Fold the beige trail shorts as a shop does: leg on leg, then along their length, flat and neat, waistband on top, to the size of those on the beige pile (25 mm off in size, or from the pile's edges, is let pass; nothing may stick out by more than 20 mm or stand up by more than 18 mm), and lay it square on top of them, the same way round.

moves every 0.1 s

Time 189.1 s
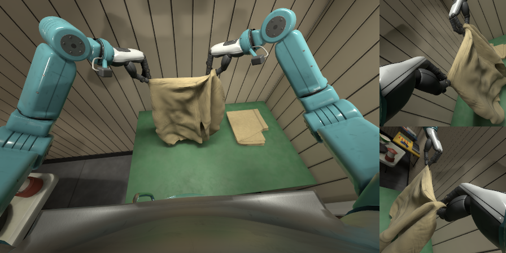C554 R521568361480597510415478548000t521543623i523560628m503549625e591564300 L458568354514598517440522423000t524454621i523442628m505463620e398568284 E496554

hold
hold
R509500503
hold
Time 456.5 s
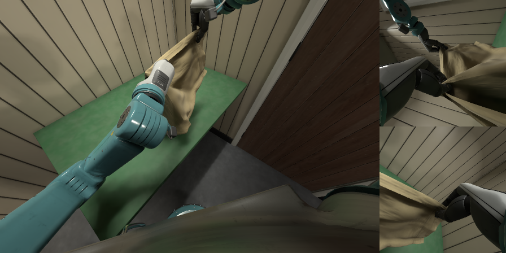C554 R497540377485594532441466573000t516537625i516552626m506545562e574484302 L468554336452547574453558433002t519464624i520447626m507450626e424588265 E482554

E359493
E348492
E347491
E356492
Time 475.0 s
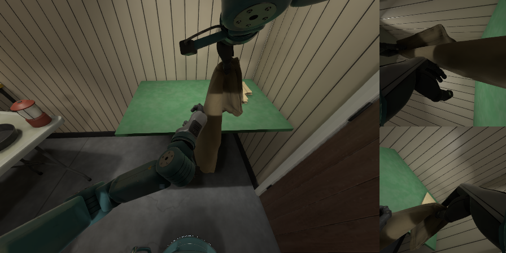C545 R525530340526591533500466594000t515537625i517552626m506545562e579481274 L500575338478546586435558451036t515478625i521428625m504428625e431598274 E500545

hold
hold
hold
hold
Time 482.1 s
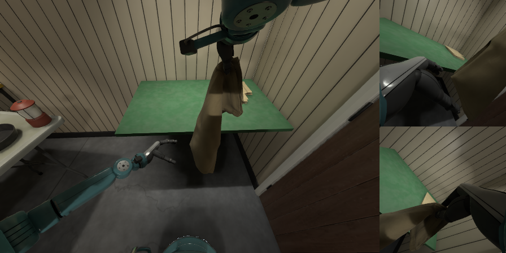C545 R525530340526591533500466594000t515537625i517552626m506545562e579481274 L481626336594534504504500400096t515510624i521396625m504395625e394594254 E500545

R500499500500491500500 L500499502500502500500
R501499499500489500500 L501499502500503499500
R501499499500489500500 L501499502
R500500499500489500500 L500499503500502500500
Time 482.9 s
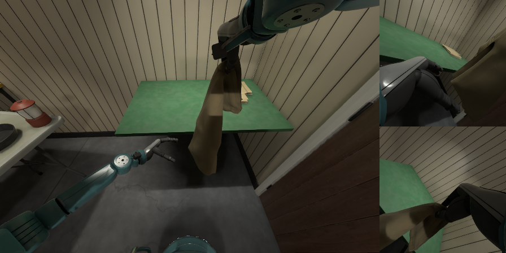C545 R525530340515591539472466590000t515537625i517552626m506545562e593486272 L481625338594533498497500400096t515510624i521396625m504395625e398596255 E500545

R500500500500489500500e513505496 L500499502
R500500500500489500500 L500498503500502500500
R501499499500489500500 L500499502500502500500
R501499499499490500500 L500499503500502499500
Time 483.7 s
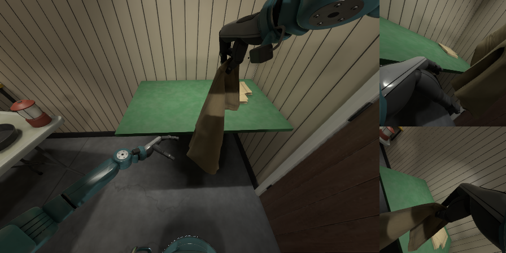C545 R524530340502591542446466577000t515537625i517552626m506545562e604493270 L481625340595531491490500400096t515510624i521396625m504395625e401597257 E500545

R502499500500490500500 L500499503
R501499500500490500500 L500499503500502500500
R500499499500490500500 L500499502500502499500
R500500499500493500500 L500499501
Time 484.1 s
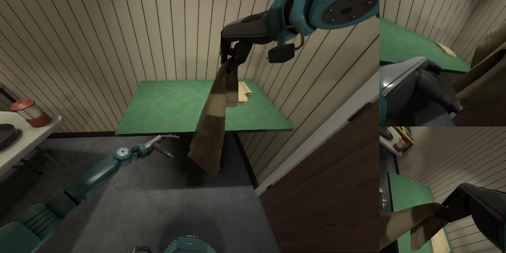C545 R525530340496591542435466568000t515537625i516552626m506545562e608497270 L481624341594531488487500401096t515510624i521396625m504395625e403597259 E500545

hold
R500499500
hold
hold
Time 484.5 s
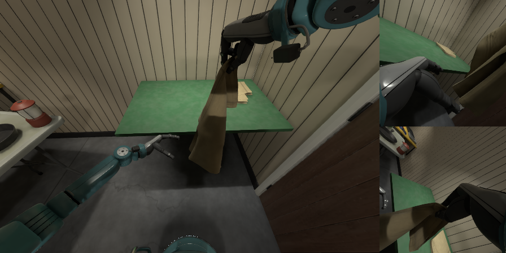C545 R525530340495591542433466566000t515537625i517552626m506545562e608498270 L481624341594530487487500401096t515510624i521396625m504395625e403597259 E500545

hold
hold
hold
hold
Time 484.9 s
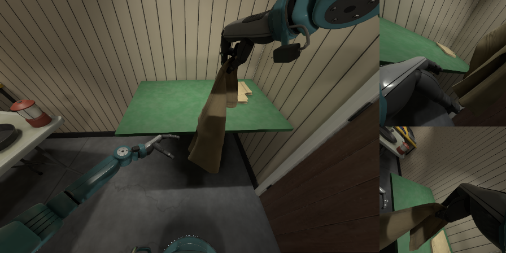C545 R525530340495591542433466566000t515537625i517552626m506545562e608498270 L481624341594530488487500401096t515510624i521396625m504395625e403597259 E500545

hold
hold
hold
hold
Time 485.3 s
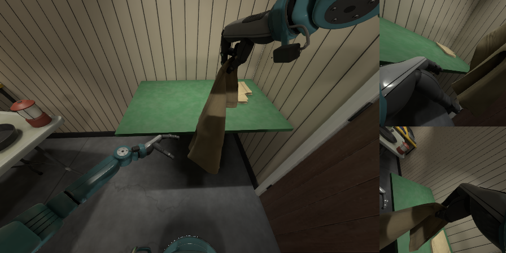C545 R525530340495591542433466566000t515537625i517552626m506545562e608497270 L481624341594530488487500401096t515510624i521396625m504395625e403597259 E500545

hold
hold
hold
hold
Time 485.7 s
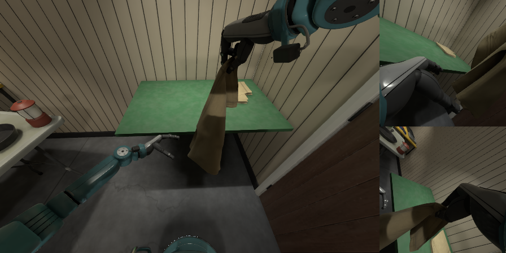C545 R525530340495591542433466566000t515537625i517552626m506545562e608497270 L481624341594530488487500401096t515510624i521396625m504395625e403597259 E500545

hold
hold
hold
hold
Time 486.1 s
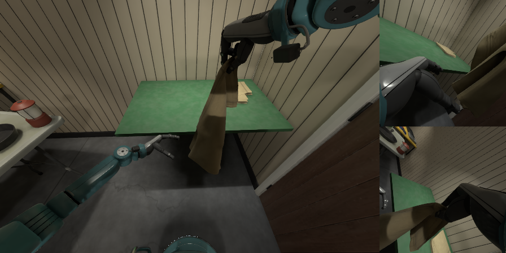C545 R525530340495591542433466566000t515537625i517552626m506545562e608497270 L481624341594530488487500401096t515510624i521396625m504395625e403597259 E500545

hold
hold
hold
hold
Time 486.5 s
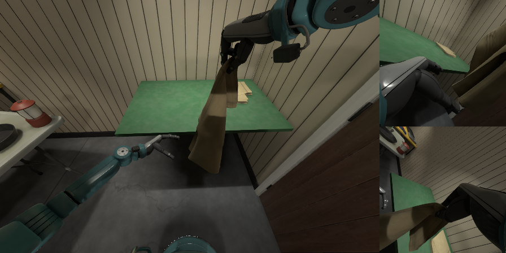C545 R525530340495591542433466566000t515537625i517552626m506545562e608497270 L481624341594530488487500401096t515510624i521396625m504395625e403597259 E500545

hold
hold
hold
hold
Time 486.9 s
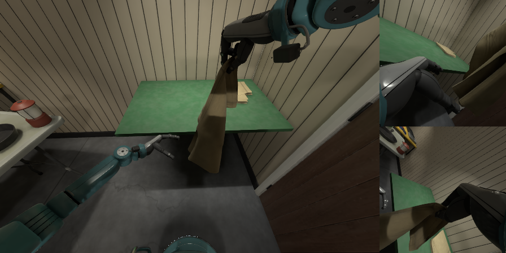C545 R525530340495591542433466566000t515537625i517552626m506545562e608497270 L481624341594530488487500401096t515510624i521396625m504395625e403597259 E500545

L508502497500499500500t500498501i500502501m500503500
L516505495500498499500
L520506493499497498500
L519506494500497498500
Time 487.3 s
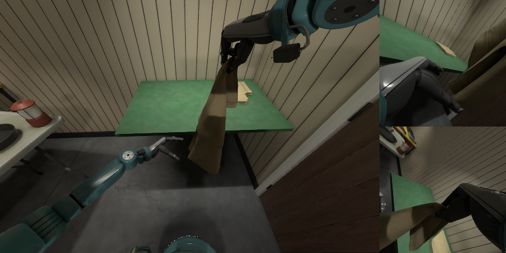C545 R525530340495591542433466566000t515537625i517552626m506545562e608497270 L487626339595529490490500401095t515508624i521398625m504398625e405599258 E500545

L518504495500497499500
L516504496500497499500
L515504497500498499500
L515505497
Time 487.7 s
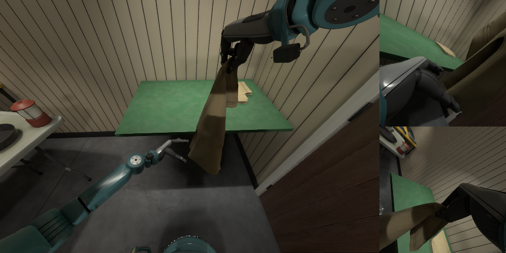C545 R525530340495591542433466566000t515537625i517552626m506545562e608497270 L494628337596527494493500400095t515508624i521398626m504398625e409602257 E500545

L514504499
L514503499
L513503499
L512504499
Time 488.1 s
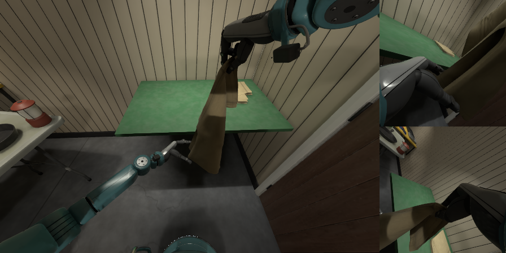C545 R525530340495591542433466566000t515537625i516552626m506545562e608497270 L500629337596527493493500400095t515508624i521398626m504398625e412603258 E500545

L511504500
L510503500
hold
hold
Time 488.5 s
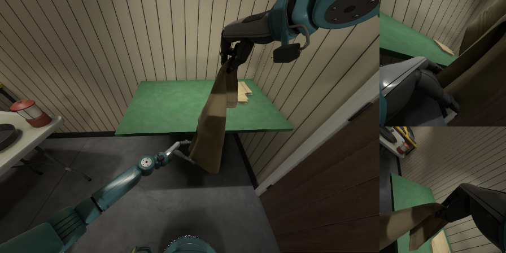C545 R525530340495591542433466566000t515537625i516552626m506545562e608497270 L503630337596527494493500400095t515508624i521398626m504398625e415604258 E500545

hold
L500500500
Lt500496500i500502500m500505500
hold
Li500503500m500505500
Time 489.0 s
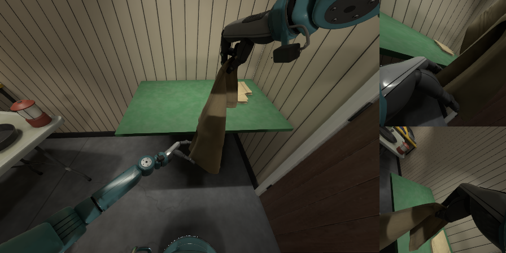C545 R525530340495591542433466566000t515537625i517552626m506545562e608497270 L503630337596527494493500400090t515506624i521400626m504402625e415604259 E500545

Li500504499m500505500
Li500504500m500505500
Lt500501500i500504500m500505500
Lt500506499i500505500m500505500
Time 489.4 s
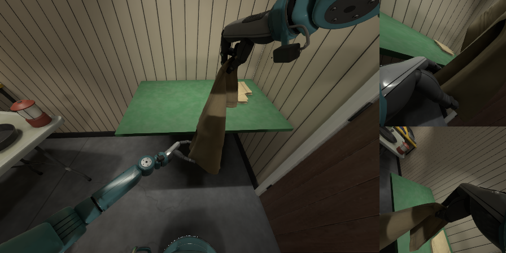C545 R525530340495591542433466566000t515537625i516552626m506545562e608497270 L503630337596527494493500400083t515503625i521405626m504407625e415604259 E500545

Lm500505500
Li500504500m500505500
Li500505500m500505500
Lm500505500
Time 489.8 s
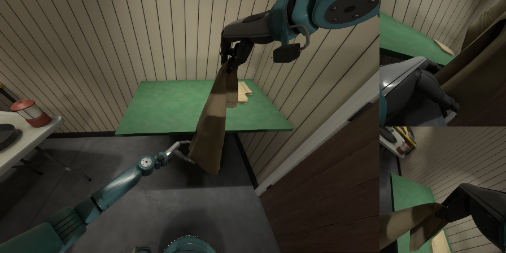C545 R525530340495591542433466566000t515537625i516552626m506545562e608497270 L503630337596527494493500400082t515509624i521410626m504413625e415604259 E500545

Li500504500m500505500
Li500505500m500505500
Lm500505500
Li500505500m500505500
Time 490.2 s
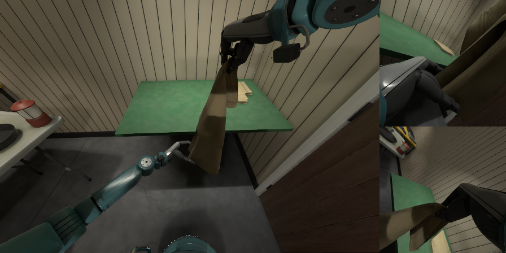C545 R525530340495591542433466566000t515537625i516552626m506545562e608497270 L503630337596527494493500400076t515509624i521416625m504419625e415604259 E500545

Li500505500m500505500
Li500505500m500505500
Li500505500m500505500
Li500505500m500505500
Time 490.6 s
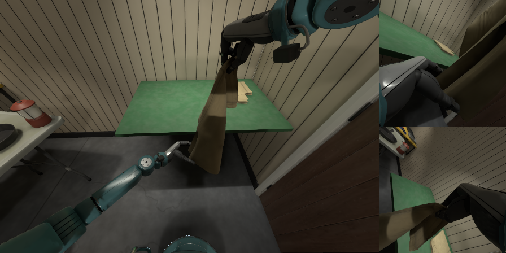C545 R525530340495591542433466566000t515537625i516552626m506545562e608497270 L503630337596527494493500400070t515509624i521422626m504425625e415604259 E500545

Li500505500m500505500
Li500505500m500505500
Li500505500m500505500
Li500505500m500505500
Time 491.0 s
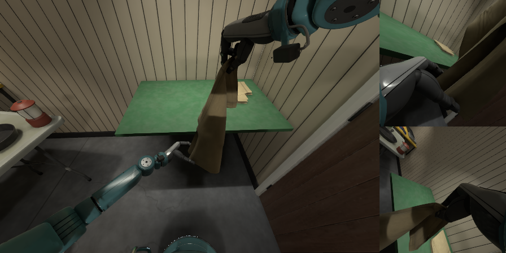C545 R525530340495591542433466566000t515537625i516552626m506545562e608497270 L503630337596527494493500400064t515509624i521428626m504431625e415604259 E500545

Li500506500m500505500
Li500506500m500505500
Li500506500m500505500
Li500506500m500505500
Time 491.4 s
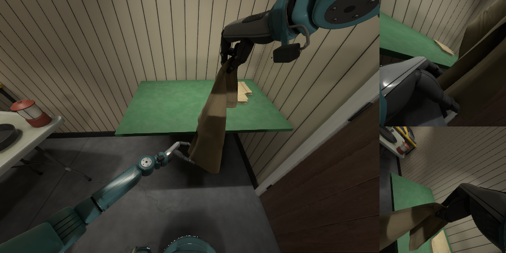C545 R525530340495591542433466566000t515537625i516552626m506545562e608497270 L503630337596527494493500400058t515509624i521435626m504437625e415604259 E500545

Li500506500m500505500
Li500506500m500505500
Li500506500m500506500
Li500506500m500506500
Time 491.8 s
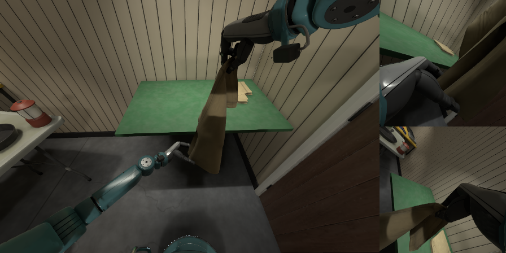C545 R525530340495591542433466566000t515537625i516552626m506545562e608497270 L503630337596527494493500400051t515509624i521442626m504443626e415604259 E500545

Li500506500m500506500
Li500507499m500506499
Li500507499m500506499
Li500506499m500505500
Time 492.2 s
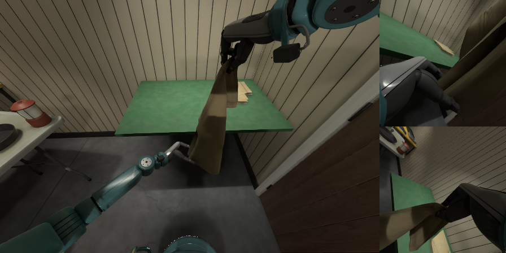C545 R525530340495591542433466566000t515537625i516552626m506545562e608497270 L503630337596527494493500400044t515509624i521449625m504451625e415604259 E500545

Lt500492502m500501500
Lt500478503i499511495m500504497
Lt501465501i498517491m501508494
Lt501467500i498516491m501509495
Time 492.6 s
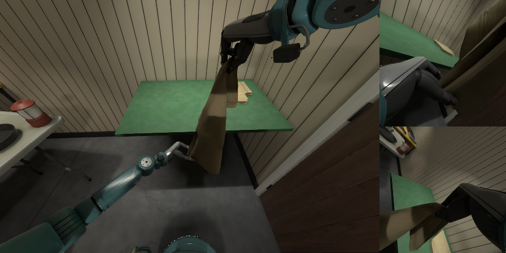C545 R525530340495591542433466566000t515537625i516552626m506545562e608497270 L503630337596527494493500400017t515490627i520461621m505456623e415604259 E500545

Lt501478498
Lt502476492i499507496m500504499
Lt502471488
hold
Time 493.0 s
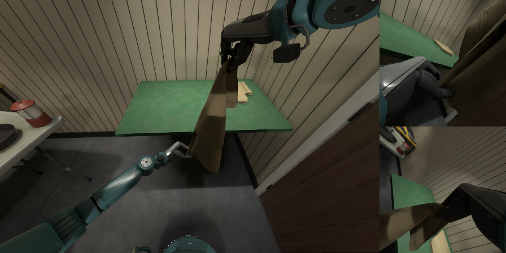C545 R525530340495591542433466566000t515537625i516552626m506545562e608497270 L503630337596527494493500400000t516478625i520463620m505462620e415604259 E500545

hold
Lt502475491i498511493
hold
hold
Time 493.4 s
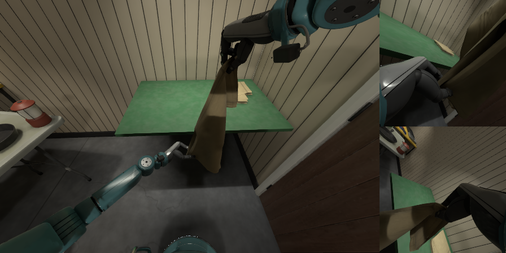C545 R525530340495591542433466566000t515537625i516552626m506545562e608497270 L503630337596527494493500400000t516477624i520462621m505461621e415604259 E500545

hold
hold
hold
hold
hold
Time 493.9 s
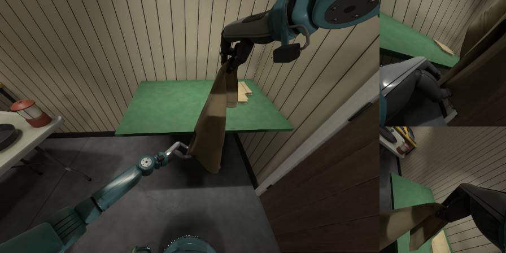C545 R525530340495591542433466566000t515537625i516552626m506545562e608497270 L503630337596527494493500400000t516477624i520462621m505461621e415604259 E500545

hold
hold
hold
hold
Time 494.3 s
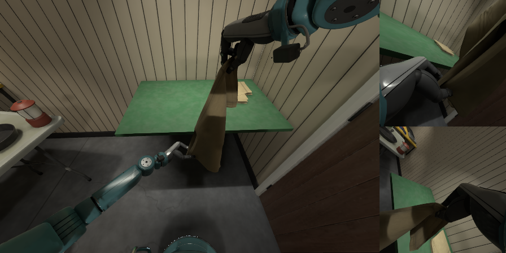C545 R525530340495591542433466566000t515537625i516552626m506545562e608497270 L503630337596527494493500400000t516477624i520462621m505461621e415604259 E500545

hold
hold
R505503500499502501500 L492500501500500503500
R510507501497504501500 L484499502500500506500e477486509
R512509502497504501500 L480498502500499507500e473482511
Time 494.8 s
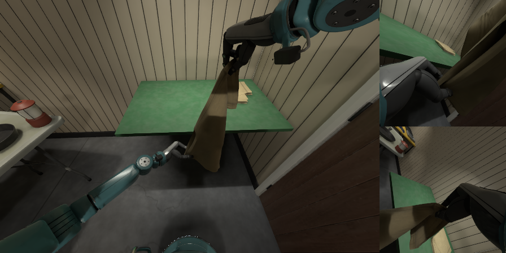C545 R527532340495591541435466569000t515537625i516552626m506545562e609498270 L500630337595531494493500400000t516477624i520462621m505461621e411601260 E500545

R512509503497504502500 L480499502500499507500e475481510
R512510502497505502500 L481499502500500506500e477481511
R511510502498505501500 L482498502500500506500e479480512
R511510503498504501500 L482498502500500507500e482482508
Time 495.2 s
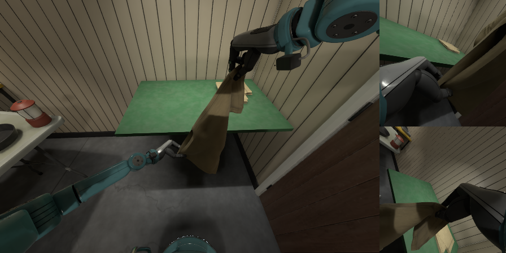C545 R532536341496593537441468574000t515537625i517552626m506545562e612501269 L492630338591540495494499400000t516477624i520462621m505461621e400592265 E500545

R511510502497504502500 L482497502500500507500e486487502
R511512502497504502500 L483497502500500507500e489491499
R510513502497505501500 L483497503500500507500e490493498
R510513502497505501500 L483496503500499507500e490494497
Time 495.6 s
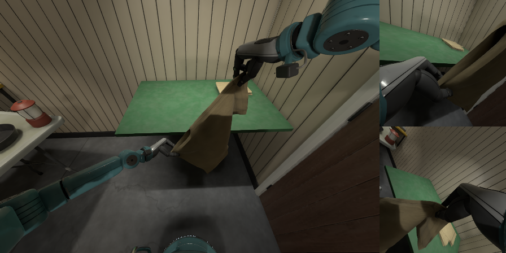C545 R536542342496594534447469579000t515537625i517552626m506545562e614503268 L484630340586550495495499400000t516477624i520462621m505461621e395588265 E500545

R510512502498504501500 L483495502500499507500
R510513502498504501500 L483494502501500507500
R510514502497505502500e503504499 L484494502500500507500
R509515502497505502500e502503499 L484494503500500507500
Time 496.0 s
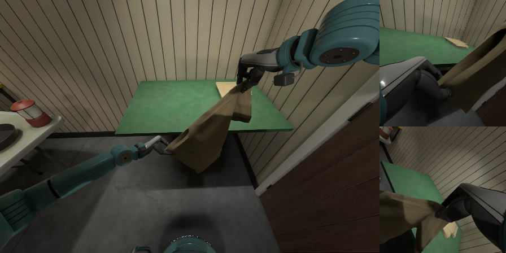C545 R541548343496595530453472583000t515537625i517552626m506545562e615506268 L477627341581559496496499400000t516477624i520462621m505461621e391585264 E500545

R508514502498504501500 L485494502500500507500
R508515502498504501500 L486493502500500507500
R508516502497504501500 L486492503500499507500
R508516502497505502500 L485492503501499506500
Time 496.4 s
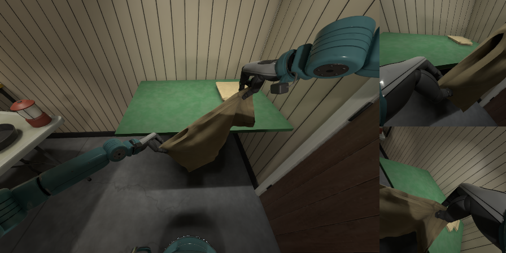C545 R544554344496596527459474587000t515537625i517552626m506545562e617508268 L470625342574567497497499400000t516477624i520462621m505461621e388582263 E500545

R508516503497505502500 L486492502500500506500
R507516502497504501500 L487491502500500507500
R506517502498504501500 L487491503500500507500
R506518502498505501500 L487491503500500507500
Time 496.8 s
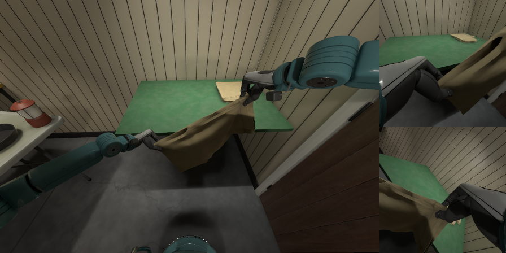C545 R547562345496597524465476591000t515537625i517552626m506545562e618512269 L464622343567574497497499400000t516477624i520462621m505461621e385579263 E500545

R505518502497505502500 L488490502500500507500
R505518502497504502500e499503503 L489490502500500507500
R505518502498504501500e499505504 L489490503500500507500
R504518502498504501500e499507505 L489490503500499507500
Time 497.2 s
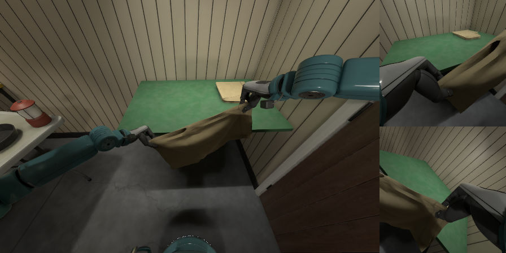C545 R549570346495598520472479594000t515537625i517552626m506545562e618514271 L459618344559580498497499400000t516477624i520462621m505461621e383575264 E500545

R504519502497505501500e499506505 L489490502500499507500
R503519502497505502500 L490490502500500507500
R503519502498505502500 L491489503501500507500
R502520502498504501500 L492489503501500507500
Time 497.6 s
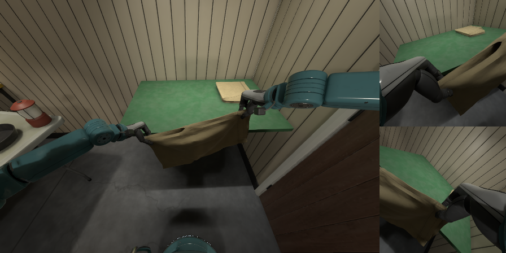C545 R551578346494598517479482596000t515537625i517552626m506545562e617518273 L454614345551586499498499400000t516477624i520462621m505461621e382572265 E500545

R501520502498504501500 L492488502500499506500
R500520502497504501500 L492488502500499506500
R500520502497505501500 L493488503500500507500
R500520502498505501500 L494488503500500507500
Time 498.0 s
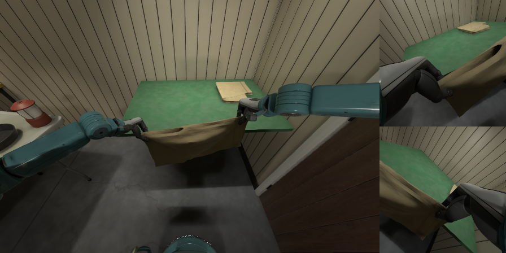C545 R551587347493599513485486598000t515537625i517552626m506545562e616522277 L451609346542591500500500400000t516477624i520461621m505461621e381569267 E500545

R500520502498504502500e495505507 L495488502500500507500
R500520502497504502500e494505509 L496488502500500507500
R499520502497505501500 L496488503500500507500
R498521502498505501500 L495488503500500507500
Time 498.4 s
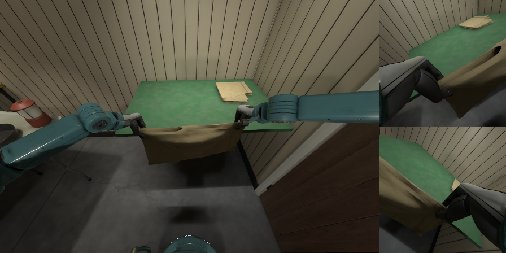C545 R551596348492599510492489599000t515537625i517552626m506545562e613525280 L448604347532595500500500400000t516477623i520461621m505461621e382566270 E500545

R498520502498504501500 L496489502500499506500
R499512501 L498492501500499504500
hold
hold
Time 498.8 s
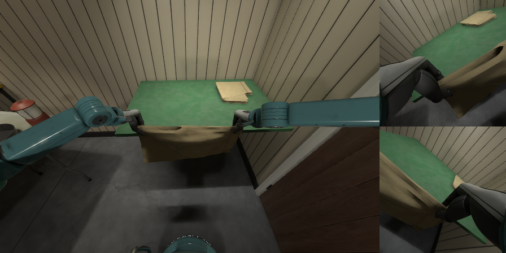C545 R550602348491599509496491600000t515537625i517552626m506545562e612528282 L447601348526597500501500400000t516476623i520461621m505461621e383565272 E500545

hold
hold
hold
hold
